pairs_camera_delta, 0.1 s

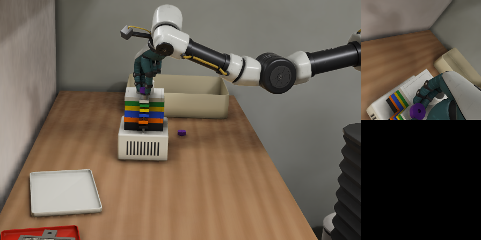R -99 -88 1648, -5 95 30, -41 -29 86, 21, tips 14 27 124, 24 62 125, 6 64 125, -10 43 56, -22 42 51. Base. Camera 623, 5 -95 -30

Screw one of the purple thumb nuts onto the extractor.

position x=+0 y=-1 z=-1 rotation rx=-0.1 ry=+1.5 rz=+0.4 grip=+6 thumb thumb_x=+1 thumb_y=-4 thumb_z=+0 index index_x=+0 index_y=+5 index_z=+0 middle middle_x=+0 middle_y=+4 middle_z=+0 ring ring_x=+0 ring_y=-1 ring_z=+1 little little_x=+0 little_y=+0 little_z=+0 | base forward=+0 left=+0 turn_left=+0.0
